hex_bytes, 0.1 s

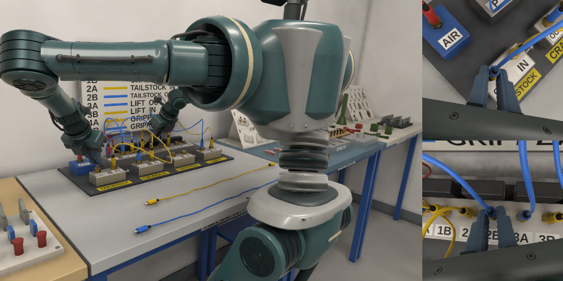R -215 323 1208, -48 82 30, 51 -2 86, 13. L -341 325 924, 11 81 57, 98 0 -19, 12. Base. Camera 408, 1 25 97, 100 -6 0

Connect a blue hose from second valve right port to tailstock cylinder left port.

7DB7FF821800800800FFF7E67FD828800800800FFF800800800
